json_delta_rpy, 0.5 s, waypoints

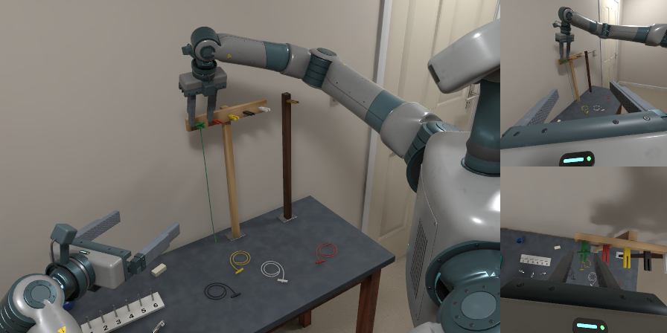R 711 -470 559, 27 -27 -93, -71 -71 0, 50. L 638 45 548, -12 -98 -16, -99 12 1, 128. Camera 257 592 1003, 24 -85 -48, -97 -25 -5

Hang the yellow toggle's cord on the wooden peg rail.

{"right": {"position": {"x": -41.7, "y": 41.3, "z": 2.8}}, "left": {"position": {"x": -0.7, "y": 0.5, "z": 0.3}, "rotation": {"roll": 0.0, "pitch": -0.1, "yaw": 0.0}}}
